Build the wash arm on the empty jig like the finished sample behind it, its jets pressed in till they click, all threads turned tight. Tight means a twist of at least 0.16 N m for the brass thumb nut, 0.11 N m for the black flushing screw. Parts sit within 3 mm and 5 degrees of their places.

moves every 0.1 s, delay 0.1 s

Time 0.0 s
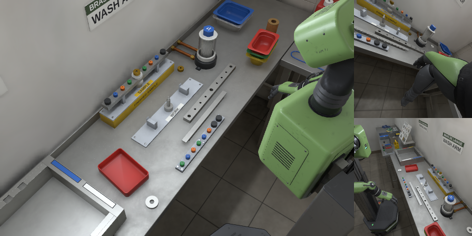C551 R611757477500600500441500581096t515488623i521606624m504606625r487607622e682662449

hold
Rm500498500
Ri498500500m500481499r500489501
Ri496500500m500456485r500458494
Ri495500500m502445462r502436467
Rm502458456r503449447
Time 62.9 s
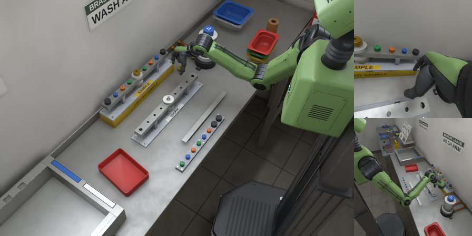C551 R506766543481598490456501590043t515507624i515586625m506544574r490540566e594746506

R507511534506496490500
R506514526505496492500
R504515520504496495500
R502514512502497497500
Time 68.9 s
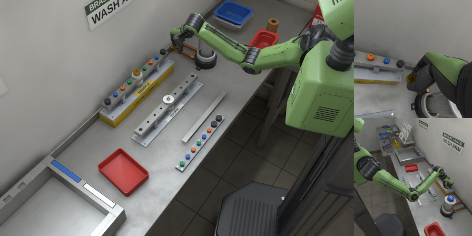C551 R504755555500600500448500586015t515526624i515567625m506545563r490542556e584734515

R502498498500500500500 B456497565
B453497570
R500499500 B453497569
R500499500 B456497566
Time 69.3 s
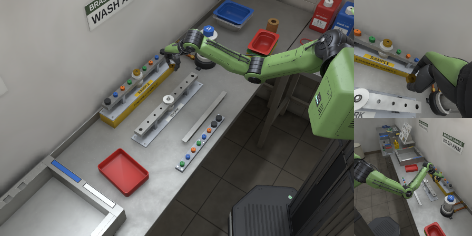C551 R500754525500600500432500574015t515526624i515567625m506545563r490542556e585734503

B461498558
R499501500 B468498547
B477499533
R499501501 B488499517
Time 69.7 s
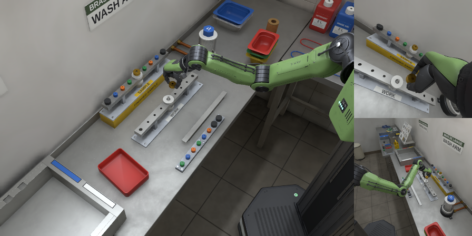C551 R501754500500600500421500561015t515526624i515567625m506545563r490542556e588734491

hold
R498501501
hold
hold
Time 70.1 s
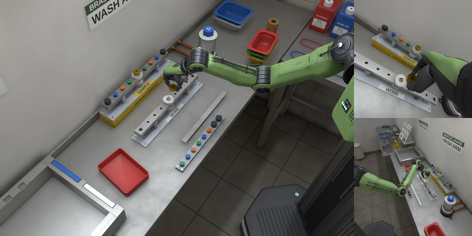C551 R501755498500600500420500560015t515526624i515567625m506545563r490542556e590734489

Rt503514496r500501499
hold
hold
hold
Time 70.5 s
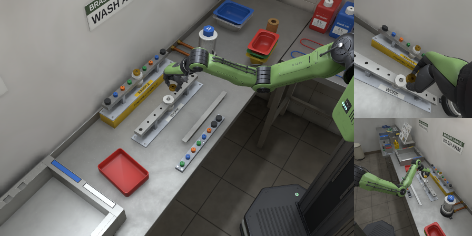C551 R501754498500600500420500560015t517526624i515567625m506545563r490543555e590734489

R496506500500499500500
R493511500500498500500
R492513499500497500500
R492512499500497500500
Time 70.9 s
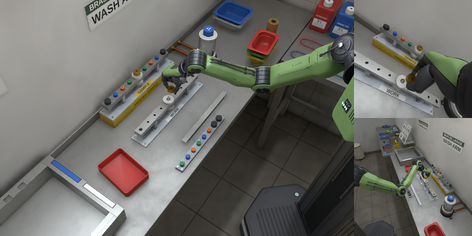C551 R499758498500600500419500559015t517526624i515567625m506545563r490543555e589734489

R494510499500498500500
R495508500
R497504500500499501500
Rt500514497
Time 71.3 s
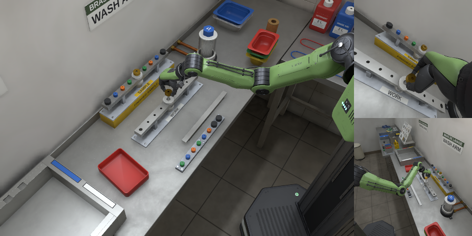C551 R496762498500600500417500556015t517526624i515567625m506545563r490543555e588734487

hold
hold
R501500500
R501502501
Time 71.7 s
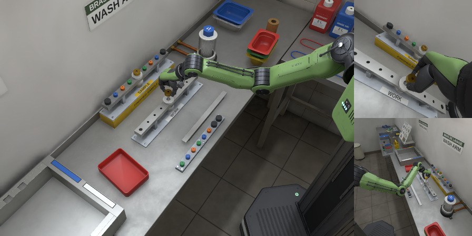C551 R496762498500600500417500556015t516526624i515567625m506545563r490543555e588734487

R500504502
R500505502
R501505501
R501504500
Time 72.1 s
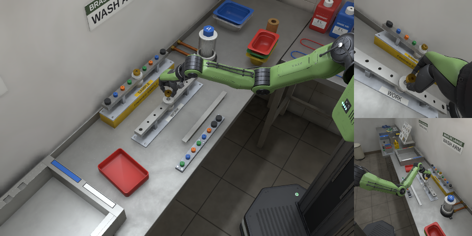C551 R496764499500600500417500556015t516526624i515567625m506545563r490543555e589734487

R500503500
R500503500
R500503500
hold
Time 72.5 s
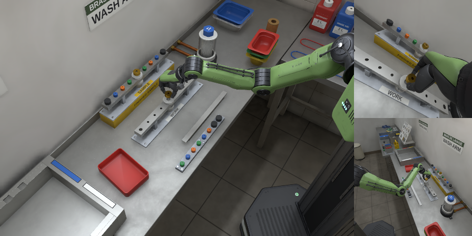C551 R496766499500600500417500556015t516526624i515567625m506545563r490543555e589734487

R500502499
hold
R500503500
R500502500
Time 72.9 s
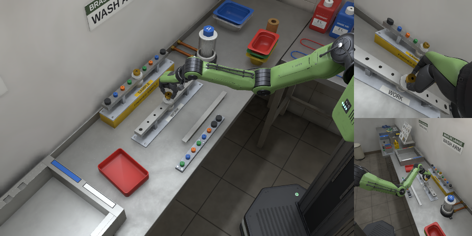C551 R496766499500600500417500556015t516526624i515567625m506545563r490543555e590735487

R501502500
R500502500
R500502500500499500500
R500502500
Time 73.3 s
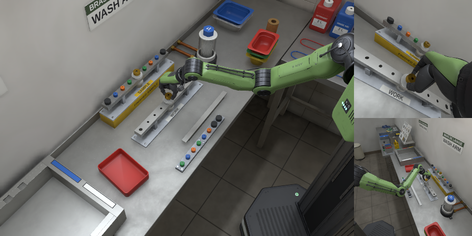C551 R496768499500600500417500556015t516526624i515567625m506545563r490543555e590735487

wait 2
Rt501514497m500500501
Rt500501499i500499499m500500502r500499501
Rt500495500i500505500m500500503r500499502
Rt495496500i504504500r500499503
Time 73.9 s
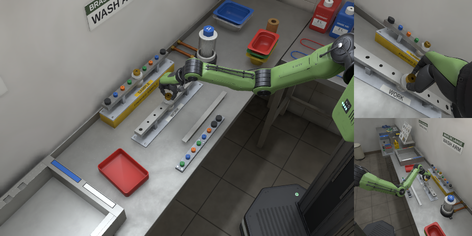C551 R496768498500600500417500555016t516525624i515568625m506545564r490543556e590735487

Rt489499500i511501500m500500502
Rt484505500i516495500m500500502r500500502
Rt485508500i515492500
Rt493510500i507491500m500500502r500500502
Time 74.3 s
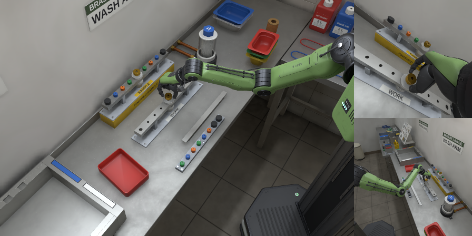C551 R497768499500600500417500555017t503524624i529568625m506545567r490542559e590735487

Rt503512499i497489498
Rt510515499i491485496
Rt513510499
hold
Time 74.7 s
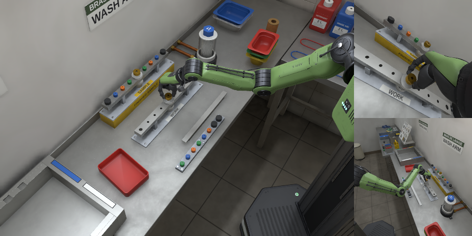C551 R497768499500600500417500555004t500533624i531560625m506545568r490542560e590735487

Rt513509499i493489496m500500501
Rt514509498i492489495r500500501
Rt514510497i491489495
Rt515512496i492488495
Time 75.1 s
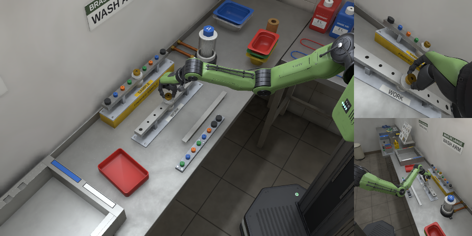C551 R496768499500600500417500555009t504530625i527562626m506545569r490542561e590735487

Rt514513496i492487495
Rt513515495i494486495
Rt511517495
Rt505500500i497501500
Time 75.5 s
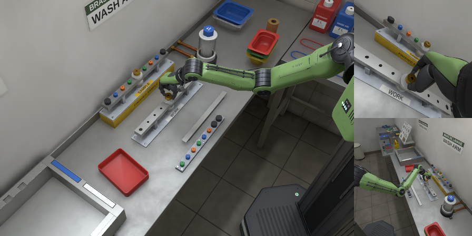C551 R497768499500600500417500555015t513525625i517565625m506545569r490542561e590735487

Rt503498500i498503500
Rt503496500i498505500
Rt500497500i501504500
R500500500t492499500i508502500
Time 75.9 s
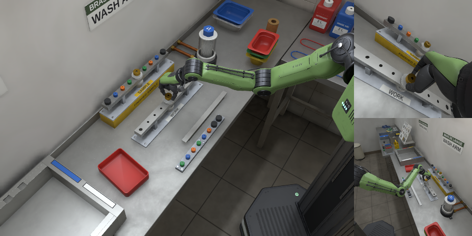C551 R496768499500600500417500555020t517522625i514570625m507545569r490542561e590735487

Rt484503500i515497500
Rt482508500i517493500
Rt488509499i511491499
Rt498511499i501489498
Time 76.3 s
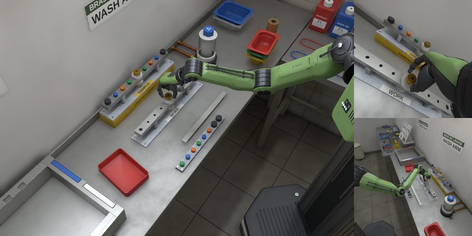C551 R496768499500600500417500555015t500526625i531566626m506545569r490542561e590735487

Rt508514499i494486497
Rt511515498i491485496
Rt513510500i493489497
Rt513509499
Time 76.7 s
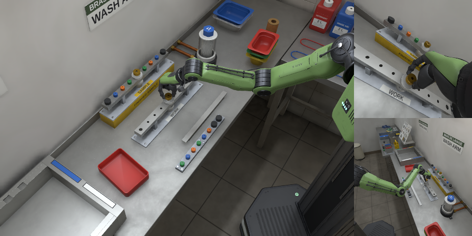C551 R496768499500600500417500555004t500533624i531559625m506545569r490542561e590735487

Rt514509498i492489495
R500500500500500499500t514510497i491489495
Rt514512496i491489495
Rt514514496i493488495
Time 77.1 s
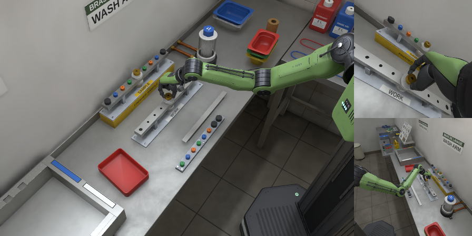C551 R496768499500600500417500555011t506528625i525563626m506545569r490542561e590735487

Rt513515495i494487495
Rt511516495
Rt509517495
Rt503499500i497502500
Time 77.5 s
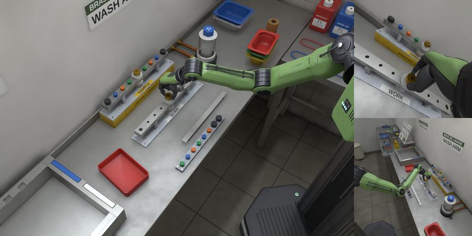C551 R497768499500600500417500555015t516525625i517566625m506545569r490542561e590735487

Rt502496499i498505500
Ri498505500
Rt495497500i505503500
Rt486501500i512499500
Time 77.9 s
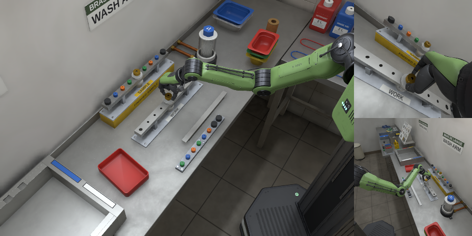C551 R497768499500600500417500555020t518522624i515570625m506545569r490542561e590735487

Rt481506500i517494500
Rt484508500i514492500
Rt494510500i505490499
Rt505513500i496487498
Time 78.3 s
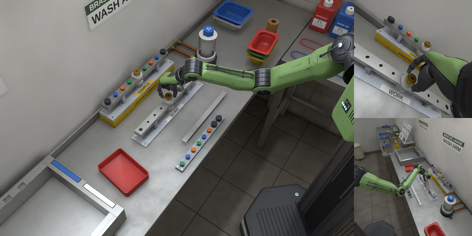C551 R497768499500600500417500555013t498527624i533565626m506545569r490542561e590735487

Rt512516499i492485496
Rt514510499
Ri493489496
Rt513509498i492489495
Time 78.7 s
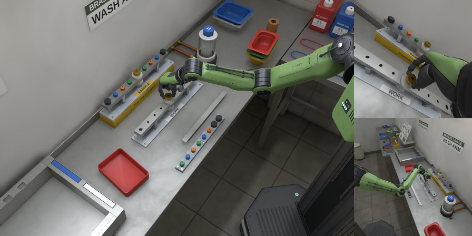C551 R497768499500600500417500555005t501532625i531560625m506545569r490542561e590735487

Rt513510497i491489495
Rt514511497i492489495
Rt514513496i492488495
Rt514514496i493487495
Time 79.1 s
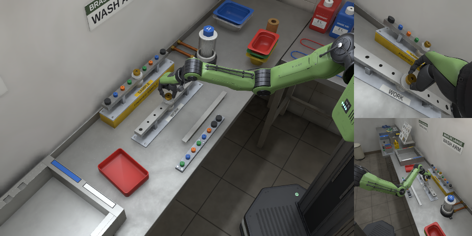C551 R496768499500600500417500555011t507528625i524564626m506545569r490542561e590735487

Rt512516495i494486495
Rt510517495
Rt504500499i497501500
Rt503497499i499504500
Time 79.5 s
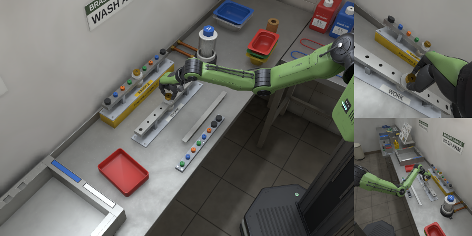C551 R497768499500600500417500555015t516526625i515566625m506545569r490542561e590735487

Rt502496499i499505500
Rt498497500i502504500
R500500500t489499500i509501500
Rt483504500i516496500
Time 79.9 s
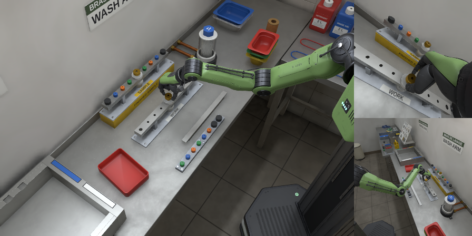C551 R496768498500600500417500555021t516521624i516571625m506545569r490542561e590735487

Rt482508500i516492500
Rt490509500i509491499
Rt501512500i500489498
Rt510515499i493486497
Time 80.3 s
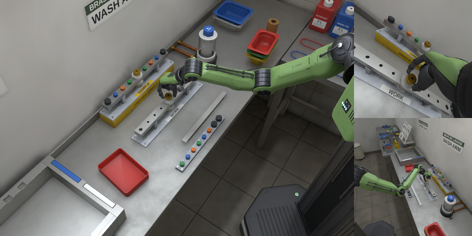C551 R496768499500600500417500555010t498529624i533563625m506545569r490542561e590735487

Rt512515498i492485496
R500500500t513509500i493489497
Rt513508499i493489496
Rt514509498i492489495
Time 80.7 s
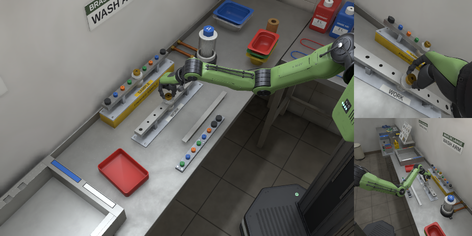C551 R497768499500600500417500555005t501532625i530560625m506545569r490542561e590735487

Rt514510497i492489495
Rt514512496i491489495
Rt514513496i492488495
Rt513515495i493486495
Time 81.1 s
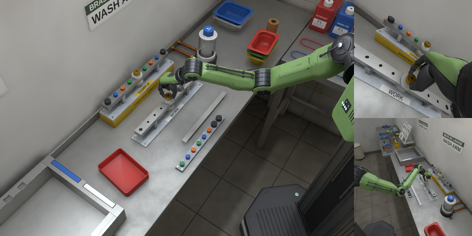C551 R496768499500600500417500555012t508527625i523564626m506545569r490542561e590735487

Rt511516495
Rt509517495i498485496
Rt503499500i498503500
Rt502496500i499505500
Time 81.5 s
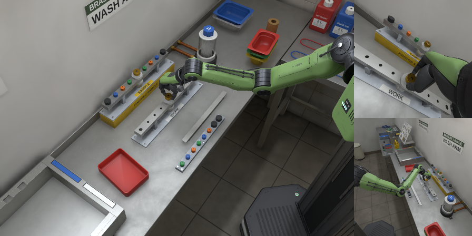C551 R497768499500600500417500555015t517525625i515566625m506545569r490542561e590735487

Rt500495500i500505500
Rt493497500i506503500
R500500500t485502500i513498500
Rt481507500i517493500
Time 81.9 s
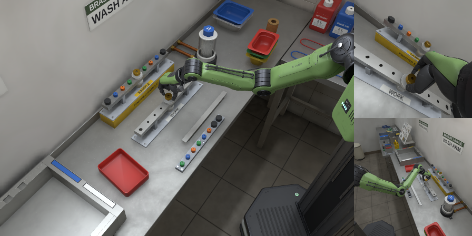C551 R496768499500600500417500555022t514521625i518571625m506545569r490542561e590735487

Rt486509500i513491500
Rt497511499i504490499
Rt507514499i495487497
Rt512516498i491485496
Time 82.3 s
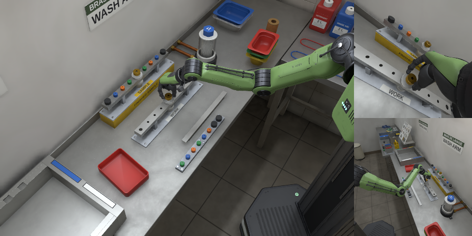C551 R496768499500600500417500555006t499531625i532561625m506545569r490542561e590735487

Rt513509499i492489496
hold
Rt513509498i493489495
Rt513511497i493489495
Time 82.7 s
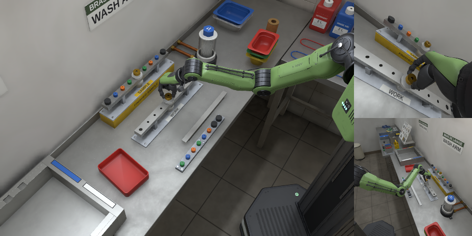C551 R496768499500600500417500555007t502531625i529561626m506545569r490542561e590735487

Rt514512496i492488495
Rt514513496i492488495
Rt513514495i493487495
Rt512516495i495485495
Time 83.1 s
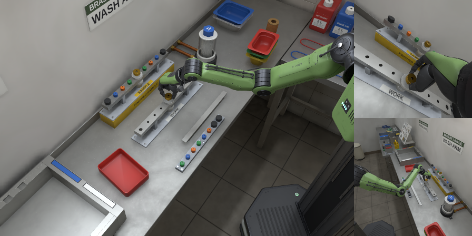C551 R496769499500600500417500555013t510526625i521565625m506545569r490542561e590735487

Rt510517495i498485496
Rt504500500i498501500
Rt502497500i499504500
Rt501496500i499505500
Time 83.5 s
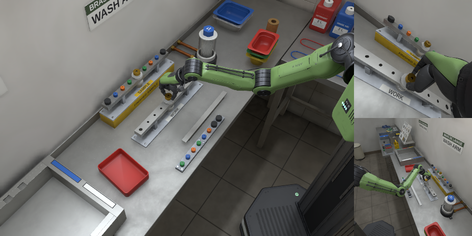C551 R497768499500600500417500555016t517525625i515567626m506545569r490542561e590735487

Rt496497500i503503500
Rt488500500i511500500
Rt482505500i516495500
Rt483508500i516492500
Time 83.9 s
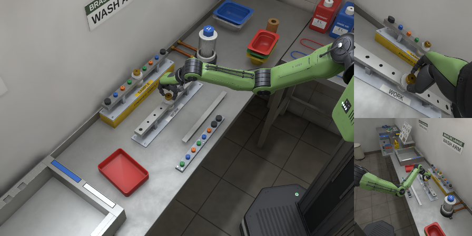C551 R496768499500600500417500555020t510522625i522570626m506545569r490542561e590735487

Rt492510499i508491499
Rt503513499i498488498
Rt511515498i492485496
Rt514510500i492488497
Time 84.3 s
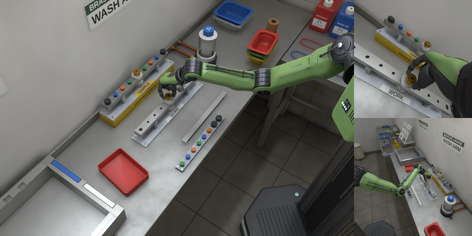C551 R497768499500600500417500555004t499533624i532560625m506545569r490542561e590735487

Rt513509499i493489496
Rt513509499i492489496
Rt513510497i492489495
Rt514511497i492489495
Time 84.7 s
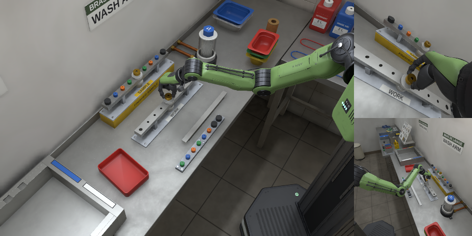C551 R496768499500600500417500555008t503530625i529561626m506545569r490542561e590735487

Rt514512496i492488495
Rt514514496i493487495
Rt513515495i494486495
Rt511517495
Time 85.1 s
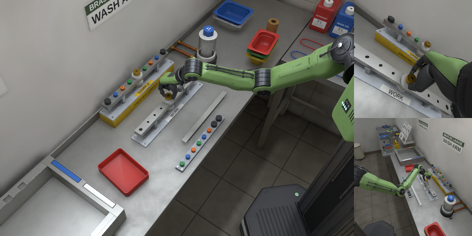C551 R496768499500600500417500555014t511526625i520565626m506545569r490542561e590735487

Rt505500499i496501500
Rt503498499i498503500
Rt502496500i499505500
Rt499497500i501504500
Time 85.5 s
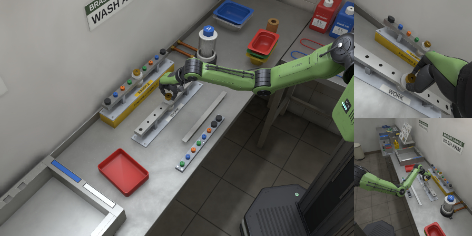C551 R497768499500600500417500555018t517524624i515568626m506545569r490542561e590735487

R500500500t491499500i507502500
Rt483503500i514497500
Rt482507500i517493500
Rt488509500i511491500
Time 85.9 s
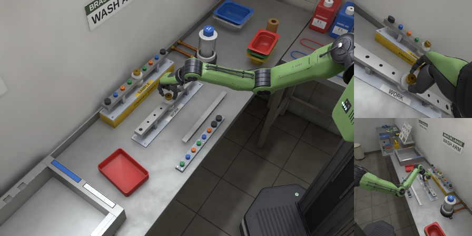C551 R497768499500600500417500555019t506523625i525569626m506545569r490542561e590735487

Rt499511500i502489499
Rt508514499i494486497
Rt512515498i492485495
Rt513509499i493489496
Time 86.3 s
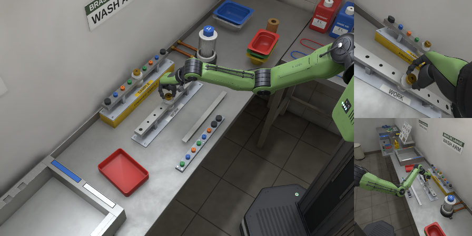C551 R497768499500600500417500555004t500533625i531560625m506545569r490542561e590735487

Ri492489496
Rt514509498
Rt514510497i492489495
Rt514512496i492488494
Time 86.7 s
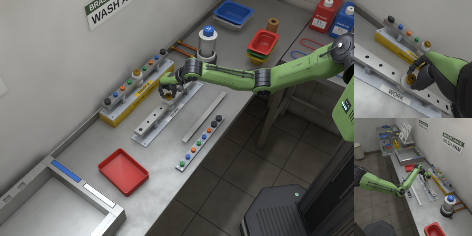C551 R496768499500600500417500555008t504530625i528562626m506545569r490542561e590735487

Rt514513496i492488495
Rt513515496i493487495
Rt512516495i495486495
hold
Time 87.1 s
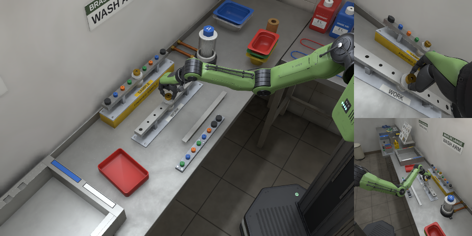C551 R497769499500600500417500555014t513526625i519566625m506545569r490542561e590735487

Rt504499499i497502500
Rt502496500i498505500
Rt501496500
Rt494497500i504503500
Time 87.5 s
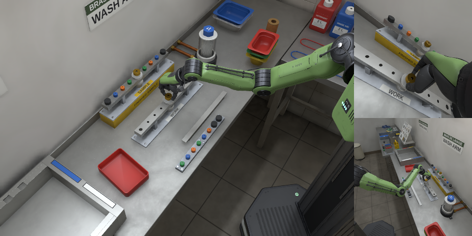C551 R497769499500600500417500555019t517523624i515569625m506545569r490542561e590735487

Rt486501500i512499500
Rt482506500i517494500
Rt485508500i515492500
Rt495510500i506491499
